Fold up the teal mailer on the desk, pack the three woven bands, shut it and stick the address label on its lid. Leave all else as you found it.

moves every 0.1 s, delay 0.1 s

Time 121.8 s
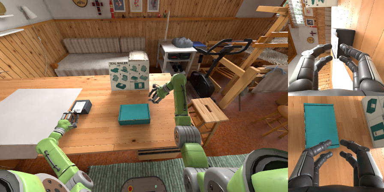C544 R513632379443580518506483598019t519482647i518518646m482518646r482483646e547611296 L362655359496522597503598478017t519516646i518483645m482485645r482515645e427637253 E496545

L500503515t500502501i500499502m500497502r500503502
L500502514t500499501i500500501m500500501r500499501
L500502508t500497501i500503501m500502501r500497501
Lt500495500i500505500m500504500r500495500
Lt500495500i500505500m500505500r500495500
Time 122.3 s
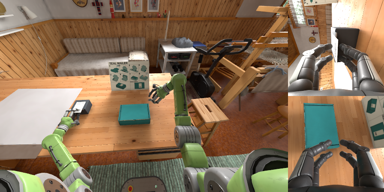C544 R513632378443580518506483598019t519482647i518518646m482518646r482483646e547611295 L361656365494521598501598479014t519514647i518484647m482485646r482514647e425637256 E496545

Lt500495500i500505500m500505500r500495500
L501500499t500495500i500505500m500505500r500495500
Lt500495500i500505500m500505500r500495500
Lt500495500i500505500m500505500r500495500
L501499499i500505500m500505500
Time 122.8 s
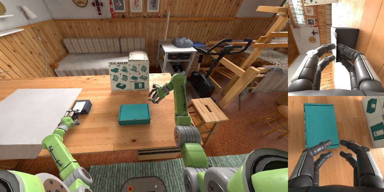C544 R513632379443580518506483598019t519482647i518518646m482518646r482483646e547611295 L361656365494521598501598479000t519507647i518491647m482492647r482507647e425637256 E496545

L501492497t500498499i500504498m500504498r500496498
L502485496499501500500t500495496i500508495m500508495r500491495
L507480496497503500500
L514476498494506500500i500507497m500507497r500493496
L521474501491508501500t500495498i500506498r500494497
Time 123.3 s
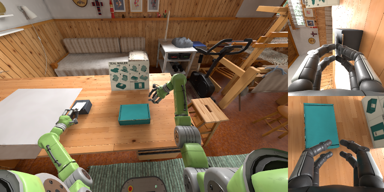C544 R513632378443580517506483598019t519482647i518518646m482518646r482483646e547611295 L363650364497524597501597476000t519506646i518493646m482493646r482505646e426636256 E496545

L525473504488510501500
L526473505487511500500
L524475505488511500500
L515484502492507500500
hold
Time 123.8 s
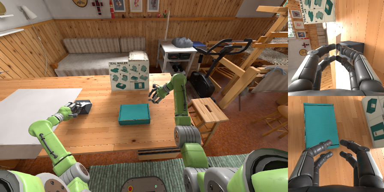C544 R513632379443580517506483598019t519482647i518518646m482518646r482483646e547611295 L375637366512543590494590458000t519505646i518493646m482493646r482506646e424629259 E496545

L502500499
hold
L505500500500501500500
L528496502499506501500
L554491505497511501500
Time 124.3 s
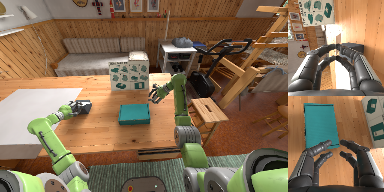C544 R513632378443580518506483598019t519482647i518518646m482518646r482483646e547611295 L378636366514544589493590456000t519505646i518493646m482493646r482506646e424628260 E496545

L567489506496514501500
L569488506496515501500
L569489506496515501500
L569489507497515501500
L569492505497512501500
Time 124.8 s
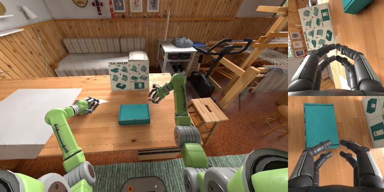C544 R513632379443580517506483598019t519482647i518518646m482518646r482483646e547611295 L412631369534551579480586453000t519505646i518493646m482493646r482506646e432627260 E496545

L570495504498508501500
L571498501499502500500
L571501499500497499500
L570504495500491499500
L568505491500486500500
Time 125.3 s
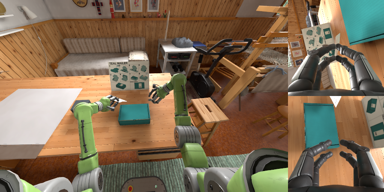C544 R513632378443580517506483598019t519482647i518518646m482518646r482483646e547611295 L449629370537553576477585452000t519505646i518493646m482493646r482506646e442628255 E496545

L565506486500480500500
L561507483500476500500
L554508482501474500500
L545508484501474500500
L526505490502483499500
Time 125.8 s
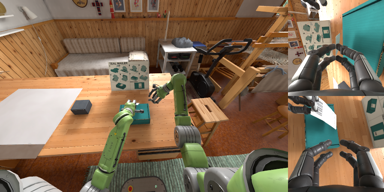C544 R513632379443580518506483598019t519482647i518518646m482518646r482483646e547611296 L480633363504554584497584446000t519505646i518493646m482493646r482506646e449630245 E496545

L509502496
hold
hold
hold
hold
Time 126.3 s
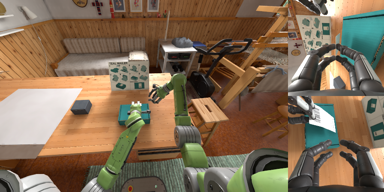C544 R513632379443580518506483598019t519482647i518518646m482518646r482483646e547611296 L484634362495553585503585447000t519505646i518493646m482493646r482506646e451630246 E496545

L499501498
hold
hold
hold
R479505502501500488500 L499509499
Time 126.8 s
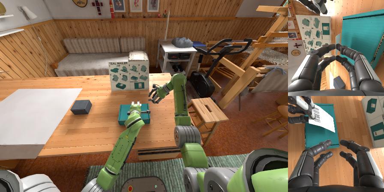C544 R513632379443580517506483598019t519482647i518518646m482518646r482483646e547611296 L483634361496553585503585447000t519505646i518493646m482493646r482506646e450630246 E496545

R459510505501500477500 L499518498
R447511507502500472500 L498521494498500500500
R446512507502500472500 L499518491497500500500
R447512506503500472500 L500517491495500500500
R452513504503501473500 L501517492493500499500
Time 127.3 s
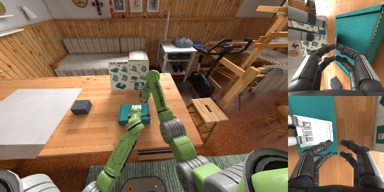C544 R493638382479596518498481598020t519482647i518518646m482518647r482483646e530606301 L484642359495555583503583445000t519505646i518493646m482493646r482506646e449631244 E496545

R471519497502501483500 L501516493492500499500
R490526491502500494500 L501515494493500500500
R501530490 L502510496495500500500
R501527493 L502504498498500500500
R501523496
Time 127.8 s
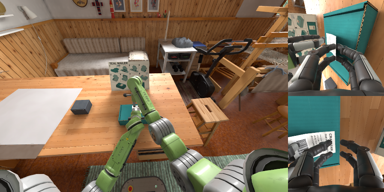C544 R483649381499598520494480598020t519482647i518518646m482518647r482483646e518606301 L484649356496564576504576436000t519505646i518493646m482493646r482506646e450631244 E496545

R500519497500500500500 Lt500496498i500505498m500505498r500495498
R500514498 Lt500499499i500502499m500502499r500498499
Rt500497501r500498501 Lt500501500i500499500m500499500r500501500
Rt500495502r500496502 Lt500501500i500498500r500501500
Rt500494503r500496503 Lt500502500i500498500m500498500r500502500
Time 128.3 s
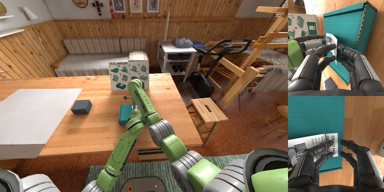C544 R483653381498598521494479598016t518486644i518518646m482518647r482485645e518609301 L484649357496564577504577436000t519507646i518492646m482492646r482507646e449631245 E496545

Rt500493503r500495503 Lt500502500i500497500m500497500r500502500
Rt500492504 Lt500506500i500494500m500494500r500507500
Rr500494503 Lt500510499i500493500m500492500r500510499
Rt500491504 Lt500510499r500511499
Rr500494503 Lt500508499r500508499
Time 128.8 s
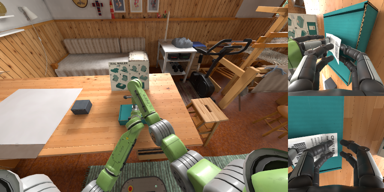C544 R483653381498598521494479598017t518485645i518518646m482518647r482484646e518609301 L484649357496564577504577436014t519516646i518486646m482486646r482515647e450631245 E496545

Rt500491503r500494503 Lt500504500i500498501r500505500
Rt500491503r500494503 L500500496t500498500i500503499m500503499r500497499
L500500494t500493498i500508497m500508497r500489497
Rt500491503r500494503 L500500492t500493498
R501514498 L501500491m500505499
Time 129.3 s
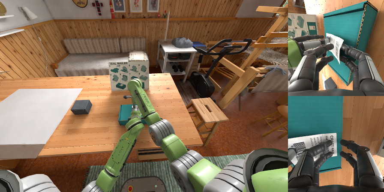C544 R483652381498598521494479598019t518483646i518518646m482518647r482482646e518608301 L483649357496564577504577436012t518516646i518488644m482488644r482514646e449631244 E496545

Rt500491503 L501499490t500497499i500502500r500497499
L501499491t500499500i500500501m500500501r500501500
L501499493t500500501i500498502m500499501r500501500
Rt501494503
Rt501495503r500497502 Lm500499501
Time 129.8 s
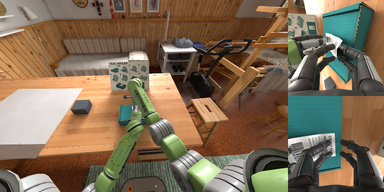C544 R483652381498598520494480598022t518480647i518518646m482518647r482481647e518608301 L484649354496564577504577436008t518514646i518490645m482490645r482513646e448631243 E496545

Lm500499501r500499500
Lm500499501
Rt501495502 L500501497t500503500i500494501m500494501r500504500
L500501497i500493501m500494501r500506500
L499501496
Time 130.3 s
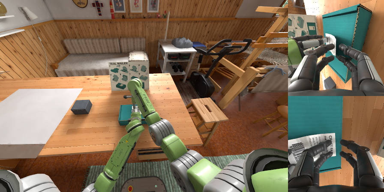C544 R483652381498598520494479598020t518481647i518518646m482518647r482482647e518608301 L484649354496564577503577436012t518515646i518487646m482487646r482514647e448631243 E496545

Rt500495502 L500500496r500503500
Lr500501500
Lm500499500r500499500
hold
Rr500495501
hold
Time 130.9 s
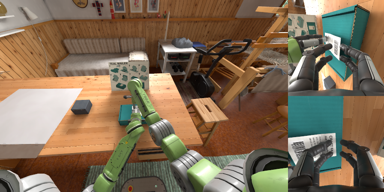C544 R483652381498598521494479598020t518482647i518518646m482518647r482483647e518608302 L484649352496564577504577436018t518517646i518483646m482483647r482517647e448631242 E496545

Rr500494501
L500503502
L500503504
Rt501494502
hold
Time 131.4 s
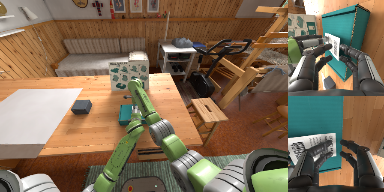C544 R483652381498598521494479598019t518482646i518518646m482518647r482482646e518608302 L484649353496564577504577436018t518517646i518483646m482483647r482517647e448631242 E496545

hold
hold
Rr500495502 L499496498499504500500
Rt500495502 L496490496497509500500
L487487499496517501500
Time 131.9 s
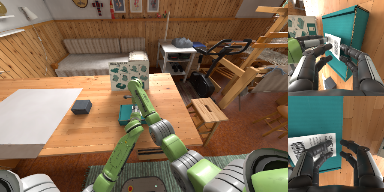C544 R483652381498598521494479598020t519482646i518518646m482518647r482482646e518608301 L484647352499565576501576435018t518517646i518483646m482483647r482517647e448631242 E496545

R501512499t500495503r500494503 L480486504495525501500
R501503499 L474487508496530501500
R501494497 L470489513497531500500
R502492489 L464491518498531501500
R502494481t500500499r500500499 L459492521498531501500t500504501i500497500m500497500r500503500
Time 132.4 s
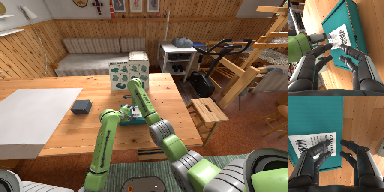C544 R483651379499598520494480598024t519478649i518518646m482518647r482478649e518608300 L472641355532570564469571437018t518517646i518483646m482483647r482517647e447628242 E496545

R502502479t500504498r500504498 L456493521499530501500t500509501i500491500m500491500r500509500
R502509483r500505498 L453494522499528501500t500510500i500490500m500490500r500510500
R501514491 L451496522500523500500
R500513496 L450496521500519500500
R500502497 L449497520500517500500
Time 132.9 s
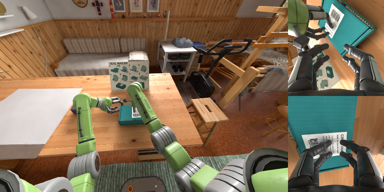C544 R484653372499598521494479598019t518483646i518518646m482518647r482482646e520612293 L448637367557571541442570459038t518527646i518473646m482473647r482527647e438619269 E496545

R501492495 L452497518500515500500
R501489488 L470498511500509500500
R502493479e501505489
R504502477 L502499498501500501500
R504509481
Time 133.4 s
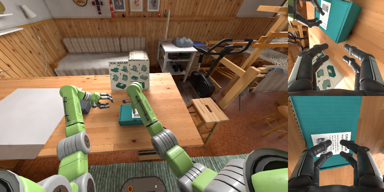C545 R484649365499598521494479598020t518482647i518518646m482518647r482482647e521612288 L433636372564571529436571470039t518527646i518472646m482472647r482527647e426608284 E496545

R502514489
R501516496 L501502500
R500511500
hold
R501510501
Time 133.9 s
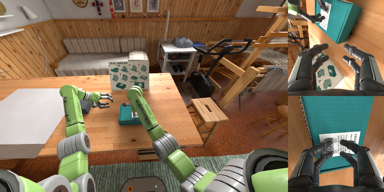C544 R484652363498598521494479598018t518483646i518518646m482518647r482483646e522616286 L432635373564571530436571470039t518527646i518472646m482472647r482527647e425608286 E496545

Rr500498501
R501507501
R501495501t500498501
R503481501500500500500t500494501i500503500m500504500r500494501
R513473501501500506500t500489500i500509500m500509500r500490500
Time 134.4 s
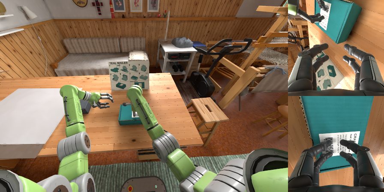C544 R484650362499598520494480598020t518482647i518518646m482518647r482482647e522615286 L432635372564571530436571470039t518527646i518472646m482472647r482527647e425608285 E496545

R527476500500500512500t500491500i500509500m500509500r500491500
R538483499499501516500t500495500 L503499497500500500500
R542486500499500518500
R543487501499500519500
R543488502498500520500 L500501500
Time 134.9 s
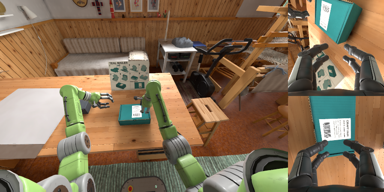C544 R499639363475595520499479598039t518472647i518527646m482527647r482472647e533614284 L433635372564571530436571470039t518527646i518472646m482472647r482527647e425608285 E496545

R546490502499500519500
R550493502500501519500e529502497
R555494502501502519500e529503497
R554496502502502517500e527501499
R535498501502501510500e517498500
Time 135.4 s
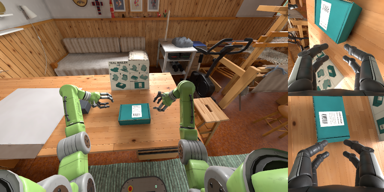C544 R524633364444580521508480598039t518472647i518527646m482527647r482472647e549615280 L432635372564571530436571470039t518527646i518472646m482472647r482527647e425608285 E496545

R513500500e506498501
R500501499500500500500e501498502
R498501499e500498502
Re500498502
hold
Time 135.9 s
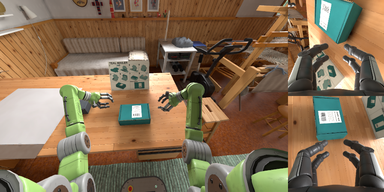C544 R530633364439576522510479597039t518472647i518527646m482527647r482472647e553615280 L432635372564571530436571470039t518527646i518472646m482472647r482527647e425608285 E496545

hold
hold
hold
hold
hold
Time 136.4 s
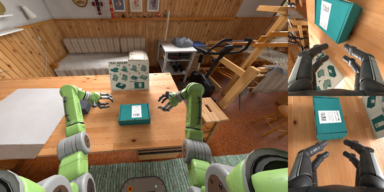C544 R530633364439576522510479597039t518472647i518527646m482527647r482472647e553615280 L432635372564571530436571470039t518527646i518472646m482472647r482527647e425608285 E496545

hold
hold
hold
hold
hold
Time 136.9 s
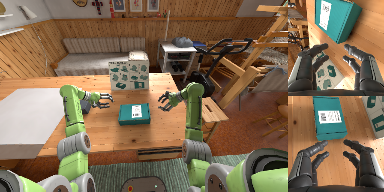C544 R530633364440576522510479597039t518472647i518527646m482527647r482472647e553615280 L432635372564571530436571470039t518527646i518472646m482472647r482527647e425608285 E496545

done
